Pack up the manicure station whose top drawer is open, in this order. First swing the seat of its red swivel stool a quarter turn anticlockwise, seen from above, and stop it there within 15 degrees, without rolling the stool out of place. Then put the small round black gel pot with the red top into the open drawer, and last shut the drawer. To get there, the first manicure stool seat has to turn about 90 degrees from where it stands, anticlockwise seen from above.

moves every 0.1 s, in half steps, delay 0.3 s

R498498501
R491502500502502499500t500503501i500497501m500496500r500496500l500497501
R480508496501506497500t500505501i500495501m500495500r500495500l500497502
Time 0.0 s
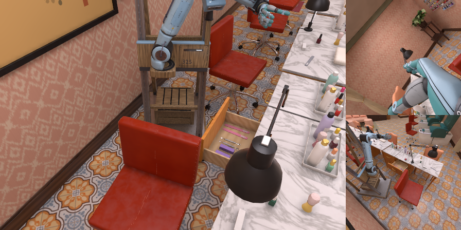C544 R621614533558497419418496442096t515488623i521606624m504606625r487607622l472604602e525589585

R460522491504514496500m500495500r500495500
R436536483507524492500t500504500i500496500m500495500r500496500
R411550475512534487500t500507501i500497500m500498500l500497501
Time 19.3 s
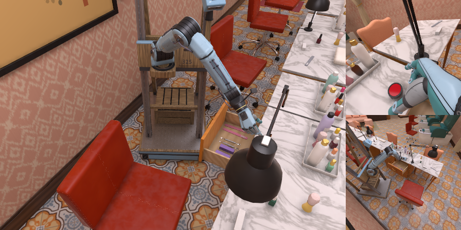C544 R608726459573567489484501401070t515488623i515604624m506544575r490540568l478539561e514621511

R534544492t500504500
R527540496497500499500t500503501i500490500m500500499r500500499
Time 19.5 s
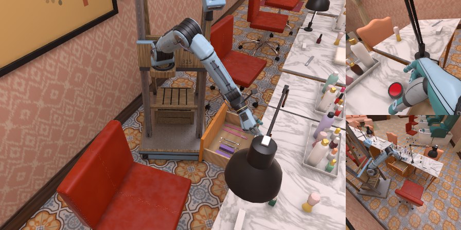C544 R609728458573567489485501401057t515496625i515591625m506544575r490540566l479539560e516624509

R519534497t500501500i500499500r500499500
R511530499t500503500i499500500r500499500
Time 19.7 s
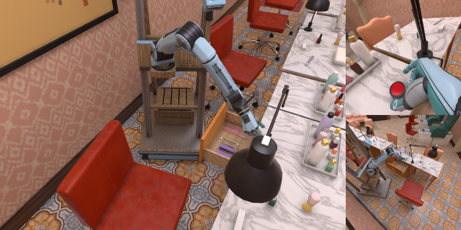C544 R612731457573567489485501401051t515501624i515591625m506544575r490540566l479539560e518626508

R509526500i500503500r500500501
R507524501t500499500i500499500r500501500
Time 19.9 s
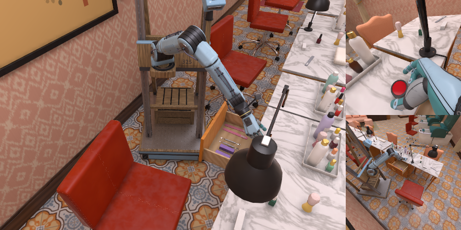C544 R615735457573567489485500401048t515502625i515587626m506544575r490540566l479539559e520630507

R507518501t500506500i501491500m500500499r500501499l500500499
R503512501t500499500i500501500m500500501r500500499l500500501
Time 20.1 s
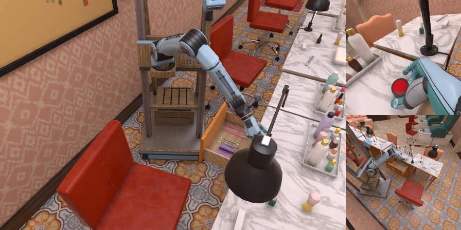C544 R616738456574567488485500401046t515504625i515587626m506544574r490540566l479539559e521633506

Rt500499500i500501500m500500501l500500501
Rt500499500i500505500r500500501
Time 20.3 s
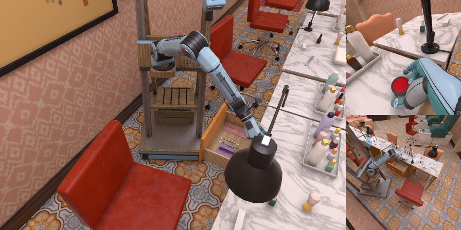C544 R616740456574567488485500401046t515505625i515587626m506544574r490540566l479539559e522635505

hold
Ri500498500
